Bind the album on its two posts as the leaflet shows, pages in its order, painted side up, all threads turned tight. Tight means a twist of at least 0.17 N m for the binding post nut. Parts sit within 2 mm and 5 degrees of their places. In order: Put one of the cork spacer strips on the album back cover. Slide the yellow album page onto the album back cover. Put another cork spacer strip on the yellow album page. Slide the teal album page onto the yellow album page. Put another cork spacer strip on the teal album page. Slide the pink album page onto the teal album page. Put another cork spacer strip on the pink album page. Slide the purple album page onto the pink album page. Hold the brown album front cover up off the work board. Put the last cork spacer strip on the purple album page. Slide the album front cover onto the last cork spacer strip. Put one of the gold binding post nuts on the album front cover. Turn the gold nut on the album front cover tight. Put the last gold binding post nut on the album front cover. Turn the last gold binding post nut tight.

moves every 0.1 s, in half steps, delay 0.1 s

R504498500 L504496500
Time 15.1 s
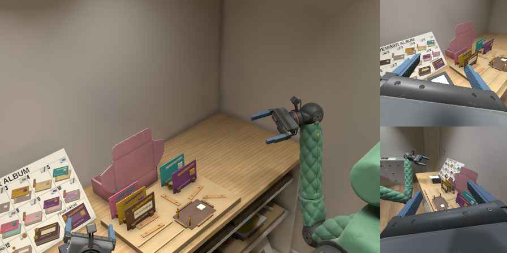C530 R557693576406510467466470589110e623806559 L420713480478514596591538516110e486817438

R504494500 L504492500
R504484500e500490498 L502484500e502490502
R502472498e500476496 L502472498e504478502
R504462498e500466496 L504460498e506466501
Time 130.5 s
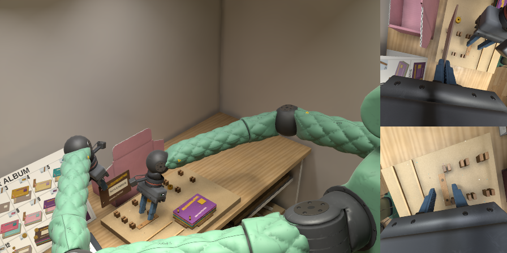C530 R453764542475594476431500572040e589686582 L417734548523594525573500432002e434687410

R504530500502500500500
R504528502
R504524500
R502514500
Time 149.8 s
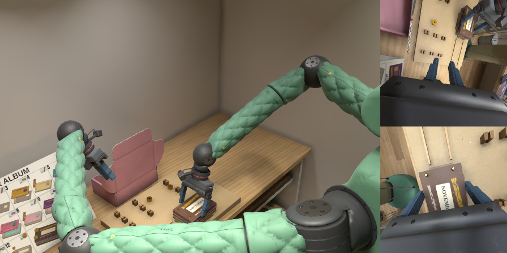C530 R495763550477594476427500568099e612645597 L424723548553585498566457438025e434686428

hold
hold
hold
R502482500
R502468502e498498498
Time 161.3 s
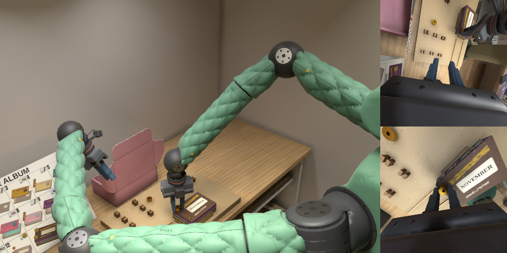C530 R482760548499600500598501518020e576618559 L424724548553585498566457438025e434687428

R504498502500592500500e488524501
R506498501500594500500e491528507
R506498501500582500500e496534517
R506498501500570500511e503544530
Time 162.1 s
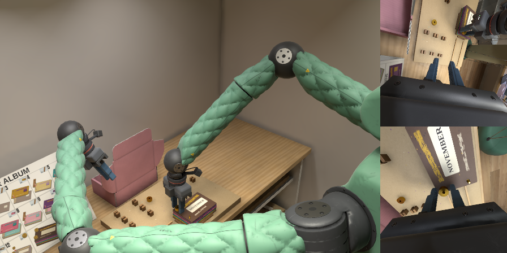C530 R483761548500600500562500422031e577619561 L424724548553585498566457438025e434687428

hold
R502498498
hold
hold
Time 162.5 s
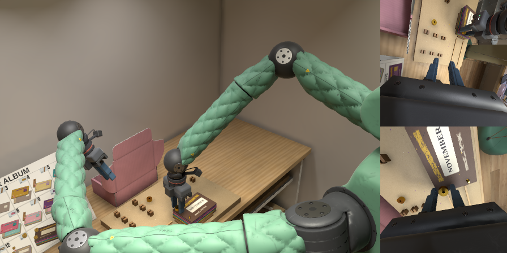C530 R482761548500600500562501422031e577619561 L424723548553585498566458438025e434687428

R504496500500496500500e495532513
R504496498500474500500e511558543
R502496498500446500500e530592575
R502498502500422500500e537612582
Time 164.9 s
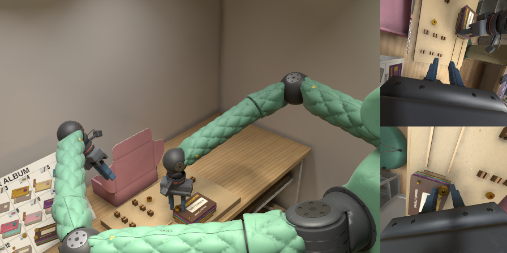C530 R482760548501600500401501513031e593657587 L424724548553585498566457438025e434687428

R504498500500398500500e494526497
R502496498500396500500
R500496500500398500500
R502496500500398500500e491522495
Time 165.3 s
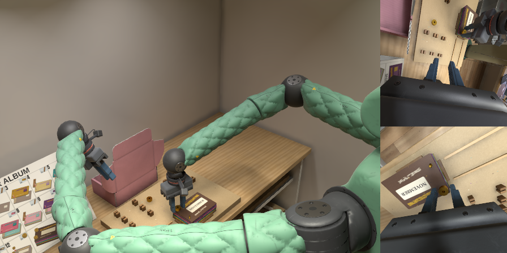C530 R482760548501600500422501437031e594660588 L424723548553585498566457438025e434687428

R504496498500400500500
R504496498500414500500
R502498500500434500500
R502498500500462502500
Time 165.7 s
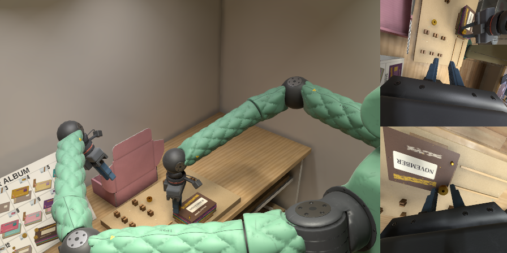C530 R482760548501600500484500401031e595662589 L424724548553585498566457438025e434687428

hold
hold
R502496498500500500468
hold
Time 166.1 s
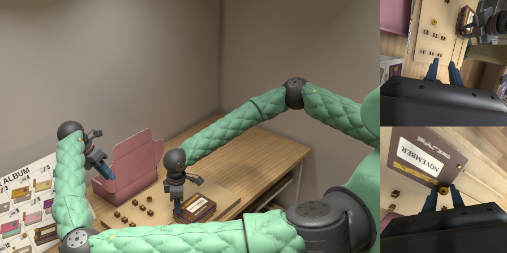C530 R482760548500600500501500400031e595662589 L424724548553585498566457438025e434687428

hold
hold
hold
hold
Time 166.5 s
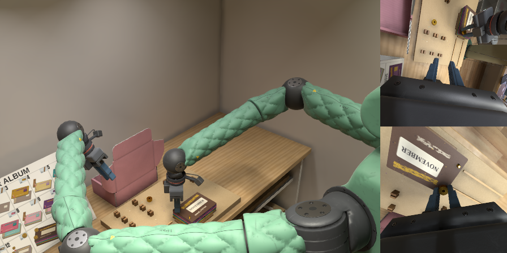C530 R482760548500600500501500400020e595663589 L424724548553585498566457438025e434687428

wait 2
R504496500500526500500
R504496500500556500500
R504496500500580500500e485502490
R502496500500596500500
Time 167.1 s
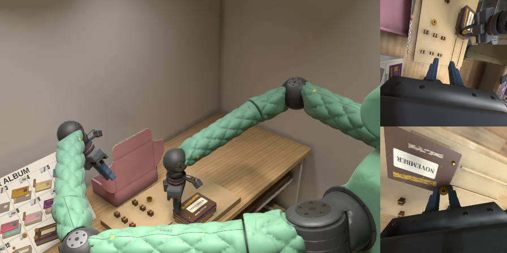C530 R482760548500600500473500404020e595662589 L424724548553585498566457438025e434687428

R502496498500602500500
R504496498500604500500
R504496500500604500500e485502490
R504496500500606500500
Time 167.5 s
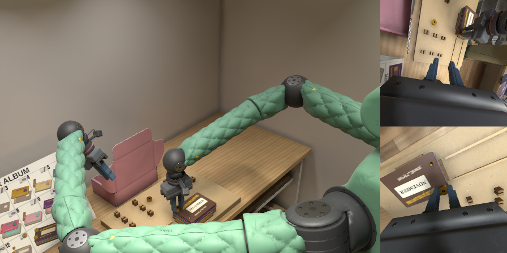C530 R482760548501600500413500450020e594660588 L424724548553585498566457438025e434687428

R502496500500602500500
R502496500500604500500
R502496498500604500500e483502488
R502496498500604500500
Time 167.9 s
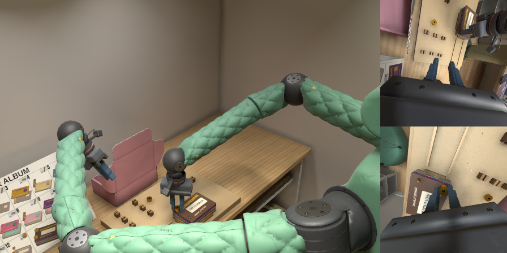C530 R482760548501600499404501527020e593657587 L424724548553585498566457438025e434686428

R502496498500602502500
R502496498500604502500e483498488
R502496500500602500500
R500496500500602500500
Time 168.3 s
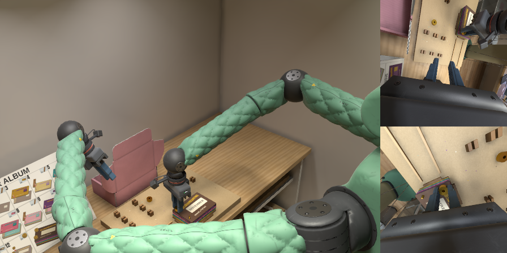C530 R482760548500600499451501587020e592654586 L424723548553585498566457438025e434687428

R500498498500604500500
R502498498500606502500e480490484
R502498500500604502500
R500498500500602500500
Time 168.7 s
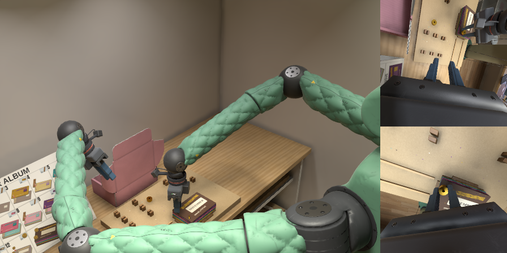C530 R482760548500600499527501596020e591649585 L424723548553585498566458438025e434686428

R502498500500604500500
R502498500500604500500
R502498502500604500500
R502498502500602500500e478488478
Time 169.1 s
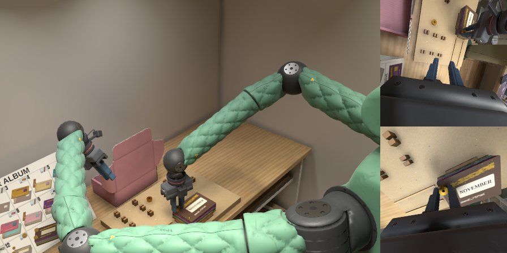C530 R482760548500600499587501549020e589644582 L424724548553585498566457438025e434686428

R502498502502606500500
R502498502502602500500
R504498502502602500500
R504498502502600500500
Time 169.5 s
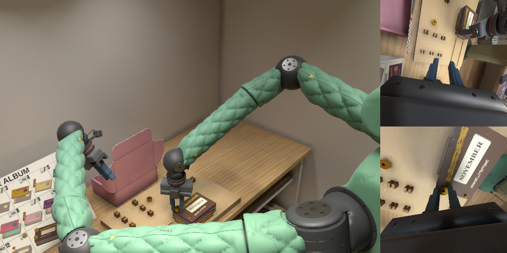C530 R482760548500600500596500473020e586637578 L424724548553585498566457438025e434687428

R504498502500586500500
R504498500500566500511
R504498500500538500500
hold
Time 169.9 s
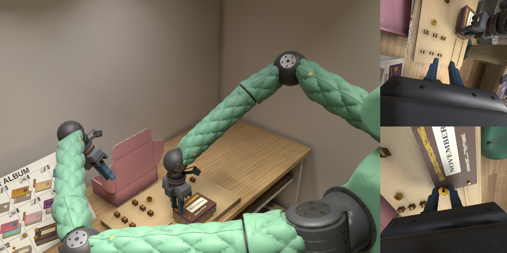C530 R482761548500600500564500423031e583631573 L424724548553585498566457438025e434687428

hold
hold
hold
R504496500500474500500
R504496500500444500500
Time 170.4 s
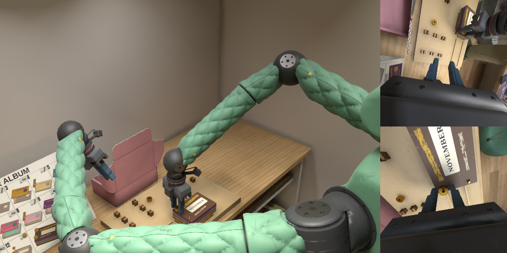C530 R482761548500600500564500423031e583631573 L424723548553585498566457438025e434687428

R502498500500418500500
R502496498502404500500
R502498498500396502500
R502496500500394502500
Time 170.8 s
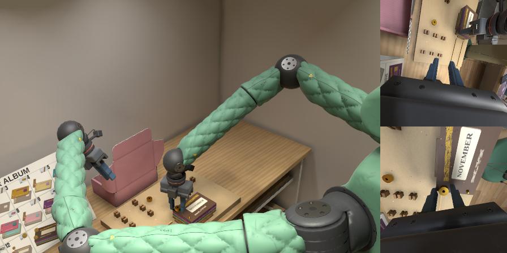C530 R482761548500600500595500469031e586637577 L424724548553585498566457438025e434687428

R504496500500394500500
R504496500500394500500
R502498500500394500500e499544508
R502498498500396502500
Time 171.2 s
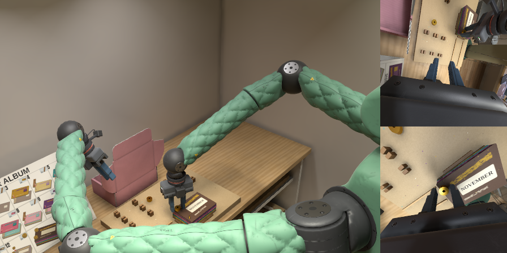C530 R482761548500600500587500548031e589644582 L424723548553585498566458438025e434687428

R502496498500394502500
R504498500500394500500
R502496500502394500500
R504498500500396500500e494536501
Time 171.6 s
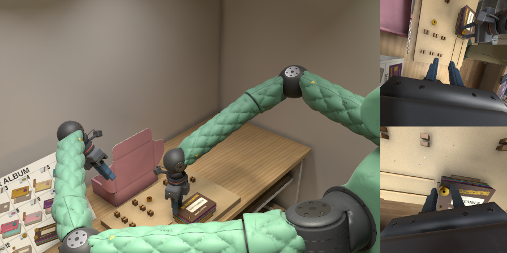C530 R482761548500600499517501599031e591651585 L424724548553585498566457438025e434687428

R502496498500394500500
R502496500500394500500
R504496498500394500500
R504496498500392502500
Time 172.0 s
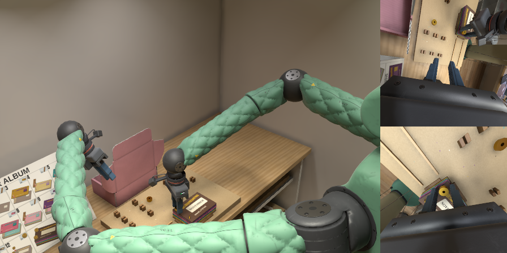C530 R482761548501600500440501580031e592655587 L424724548553585498566457438025e434687428

R504498500500396500500e492530497
R502498502500394500500
R502496500500394500500
R504496500500394500500
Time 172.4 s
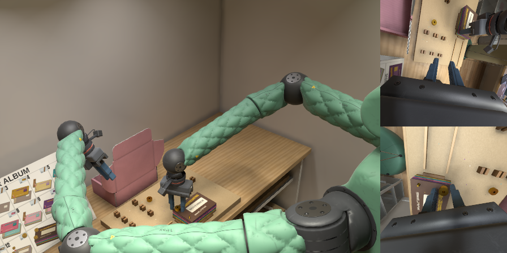C530 R482761548501600500403501523031e593657587 L424723548553585498566458438025e434686428

R504496498500396500500e491522495
R502496500500392500500
R502496500500394500500
R502498500500394500500
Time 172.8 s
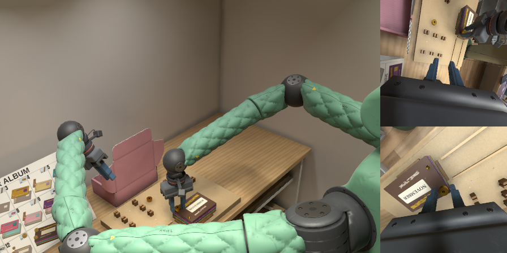C530 R482761548501600500416501446031e594660588 L424724548553585498566457438025e434687428

R502498498500394500500
R504498498500396500500e489518493
R504496500500412500500
R502496500500434500500
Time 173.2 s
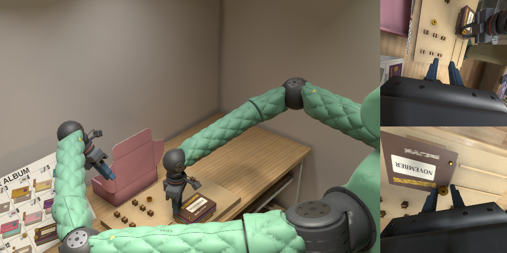C530 R482761548501600500480500402031e595662589 L424724548553585498566457438025e434687428

R502498498500462500500
hold
hold
R504496500500500502468
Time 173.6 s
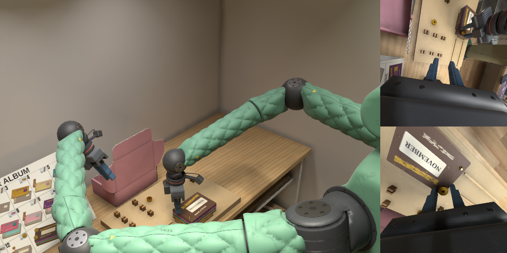C530 R482761548501600500512500401031e595663589 L424724548553585498566457438025e434687428

hold
hold
hold
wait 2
R502496500500528500500
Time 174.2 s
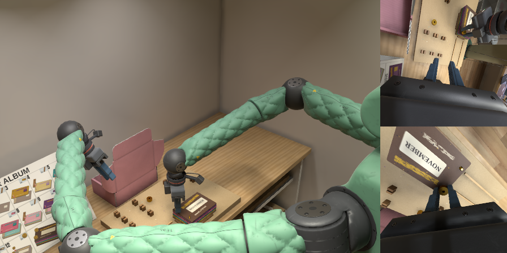C530 R482761548500600500512500401021e595663589 L424724548553585498566457438025e434687428

R502496500500558500500
R502496498500582500500
R502496498500596500500
R504496500500604500500e485502490
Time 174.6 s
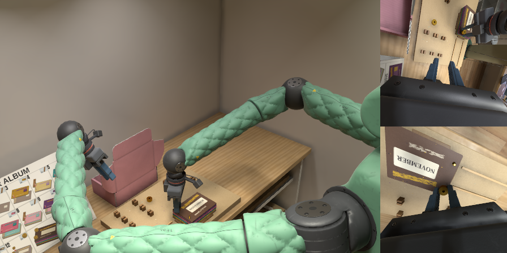C530 R482761548500600500465500406020e594662589 L424724548553585498566457438025e434687428

R504496500500606500500
R504498498500604500500
R504496498500606500500
R502496498500604500500e483502488
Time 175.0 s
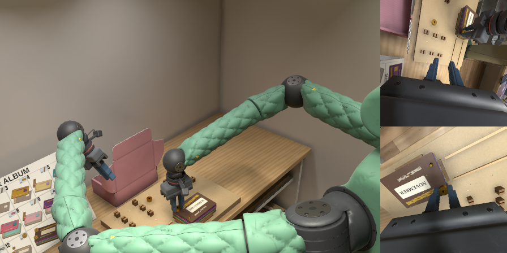C530 R482761548500600500413500451020e594660588 L424724548553585498566457438025e434687428

R502498500500606500500
R502498500500606500500
R504498500500606500500e483500488
R502498500500606500500
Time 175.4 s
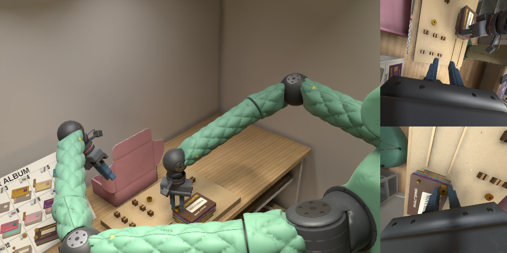C530 R482761548501600500404501529020e593657587 L424723548553585498566458438025e434687428

R502498500500606500500
R502498500500604500500
R502498500500606500500
R502498500500606500500e482492486
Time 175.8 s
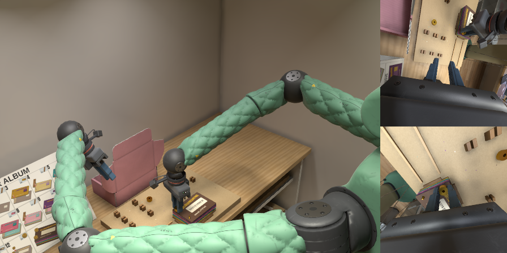C530 R482761548500600499453501588020e592654586 L424724548553585498566457438025e434687428

R502498500500608500500
R502498500502608500500
R502498500502606500500
R502498500500606500500
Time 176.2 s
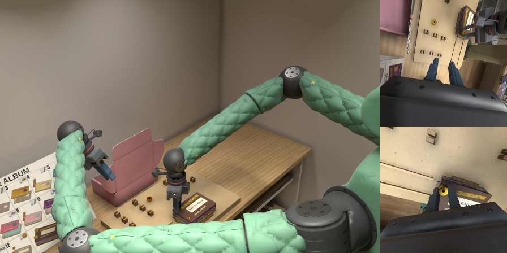C530 R482761548500600499532501595020e590649584 L424724548553585498566458438025e434687428

R502498500500604500500
R502498500500606500500
R502498500502608500500e478488478
R502498500502608500500
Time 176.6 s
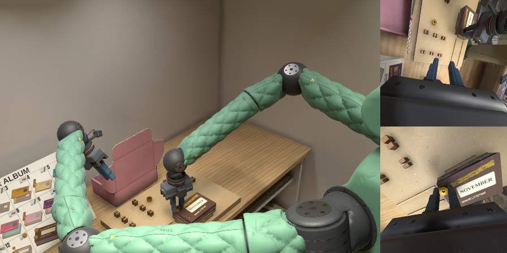C530 R482761548500600499590500543020e589644582 L424724548553585498566457438025e434687428

R502498500500604500500
R504498502500606500500
R504498502502604500500
R504498500502588500500e473488473
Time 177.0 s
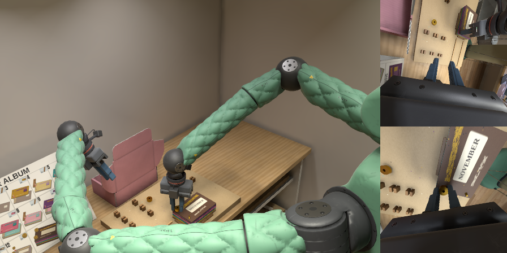C530 R482761548500600500594500465020e586638578 L424724548553585498566457438025e434687428

R504498500500568500511
R504498500500538500500
hold
hold
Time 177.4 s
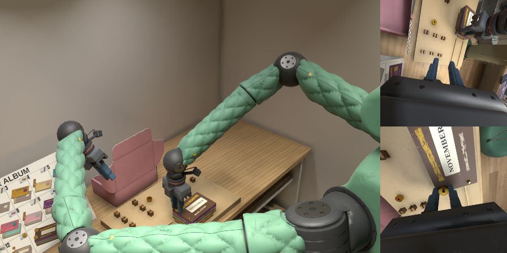C530 R482761548500600500564500423032e584633575 L424724548553585498566457438025e434687428

hold
hold
R502496498500474500500
R502496498500444500500
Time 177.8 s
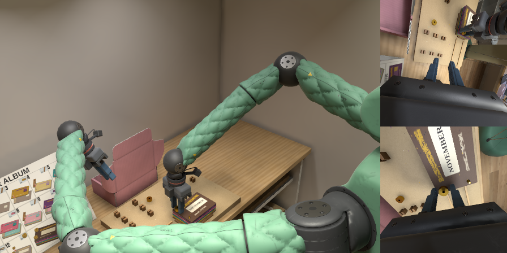C530 R482761548500600500566500425031e584633574 L424723548553585498566457438025e434687428

R504498500500418500500
R504498500500402500500
R502498500500396500500
R502496500500394502500
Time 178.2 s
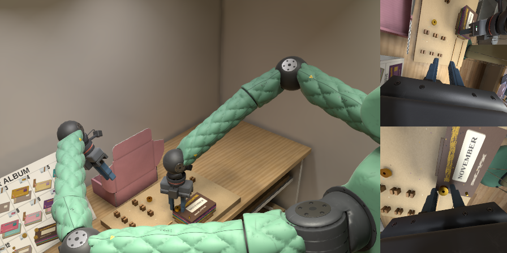C530 R482761548500600500598500479031e586638578 L424724548553585498566457438025e434687428

R502498500500392502500
R502496498500394500500
R504498498500394500500e497544506
R502496498500396502500
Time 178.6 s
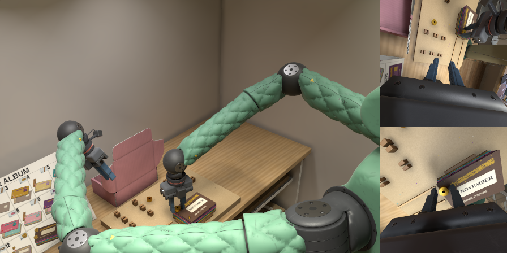C530 R482761548500600500577500564031e589646583 L424723548553585498566458438025e434687428

R504498500500394502500
R502496500500396500500
R502496500500396500500
R502498498500392500500e496534500
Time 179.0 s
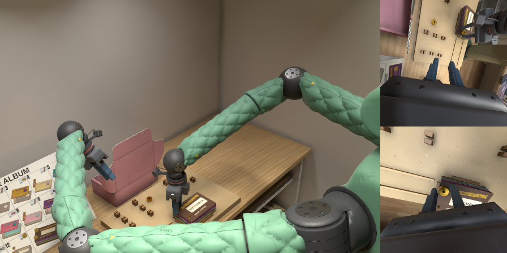C530 R482761548500600499516501599031e591650585 L424723548553585498566457438025e434687428

R504498500500394500500
R504496498500392500500
R502496498500394502500
R502496500500394502500
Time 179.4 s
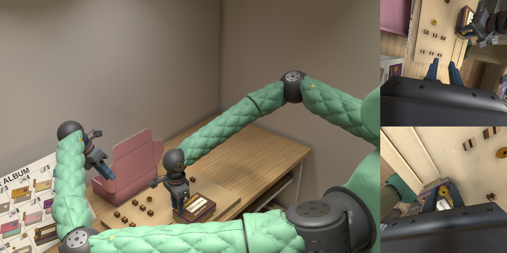C530 R482761548500600499432501573031e593656587 L424724548553585498566457438025e434687428

R504498502500396500500e489526495
R502498500500396500500
R502496498500396500500
R504496498500396500500
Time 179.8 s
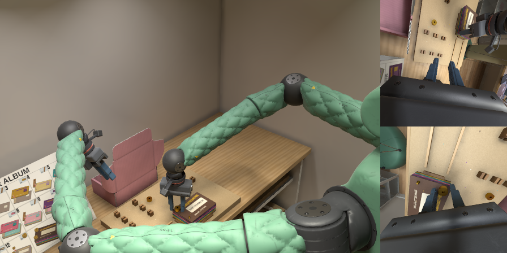C530 R482761548501600499401501512031e593658587 L424724548553585498566458438025e434686428

R504496500500394500500
R502496500500394500500
R502496500500392500500e489520493
R502498498500392500500
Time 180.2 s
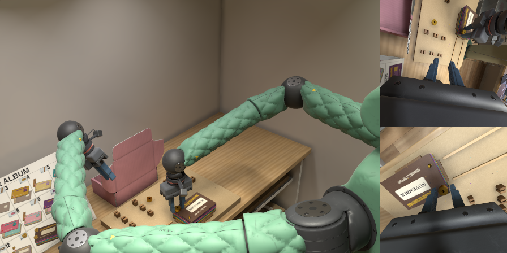C530 R482761548501600500430501429031e594661588 L424724548553585498566457438025e434687428

R502498498500396502500
R504498500500396500500
R504496500502410500500
R502496498500434502500
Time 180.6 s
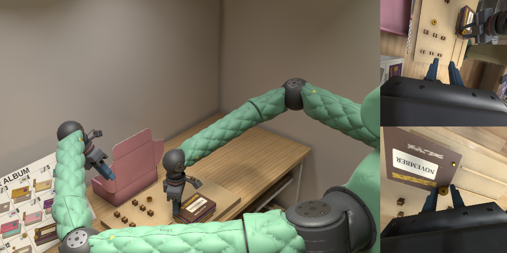C530 R482761548501600501497501400031e594663589 L424724548553585498566457438025e434687428

R502496498500464500500
R502496500
R502496500500498500500
R504496500500500500468
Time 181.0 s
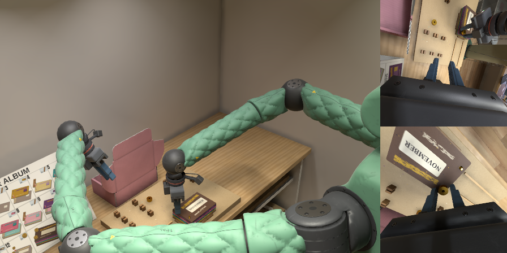C530 R482761548501600500513500401031e594664589 L424724548553585498566457438025e434687428

hold
hold
R502498498
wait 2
R502498500500526502500e487506491
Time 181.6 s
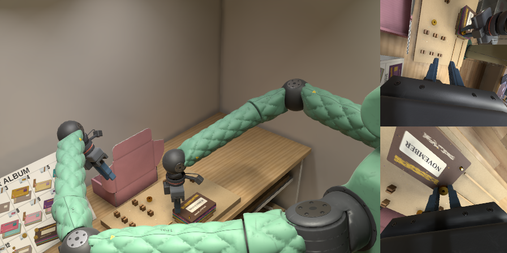C530 R482761548501600500513500401021e595664589 L424723548553585498566458438025e434687428

R502498500500556502500
R502498500500582500500
R502498498500598500500
R502498498500604500500
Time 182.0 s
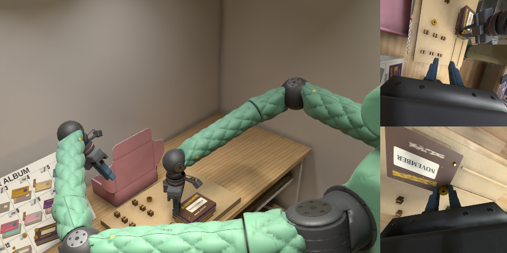C530 R482761548501600500475500403021e594662588 L424724548553585498566458438025e434686428

R504498498500608502500e487506491
R504498498500606502500
R504498498500604500500
R502498498500604500500e483502488
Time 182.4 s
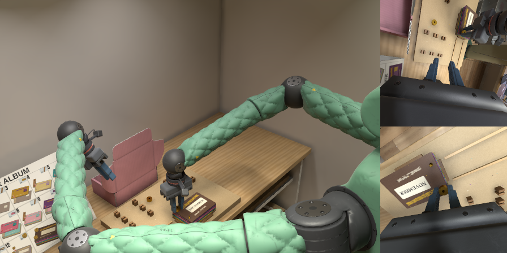C530 R482761548500600500413501450021e594661588 L424724548553585498566457438025e434687428

R502498498500606500500
R502498498500608500500
R502498498500606502500
R502498498500606502500e489500491
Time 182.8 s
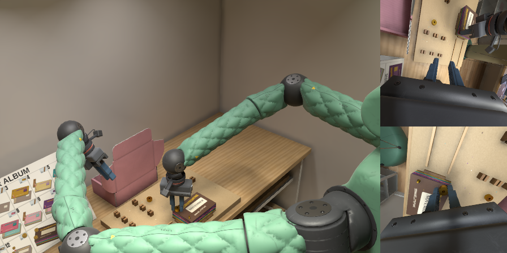C530 R482761548501600500407501537020e593657587 L424724548553585498566458438025e434686428

R502498498498606502500
R500498498500606502500
R500498498500604500500e482496486
R500498498500608502500
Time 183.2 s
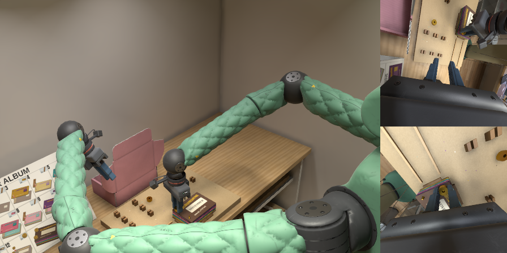C530 R482761548500600500453501588020e592655586 L424724548553585498566457438025e434687428

R500498498500606502500
R500498498500604502500
R500498498500604502500
R500498498500608500500e478494482
